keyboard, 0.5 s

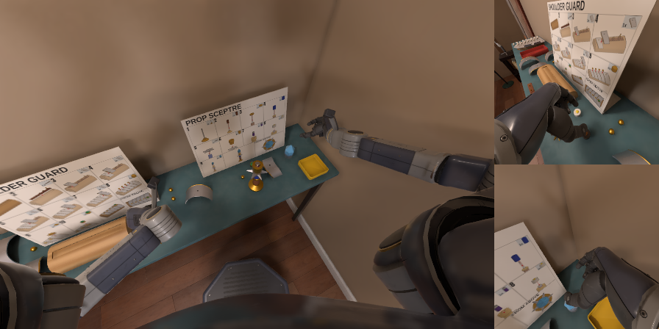R 236 579 531, -59 71 39, 55 0 84, 36, tips 15 11 124, 15 82 125, 6 43 74, -10 40 66, -21 39 60. L -332 650 227, -7 88 48, 99 0 15, 25, tips 15 -19 124, 15 -75 125, 6 -44 74, -10 -40 66, -21 -39 60. Base. Camera 1572, 0 85 53, 100 0 0

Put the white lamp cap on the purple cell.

R> x1 L> a36 f54 s37 k3 q14 l1
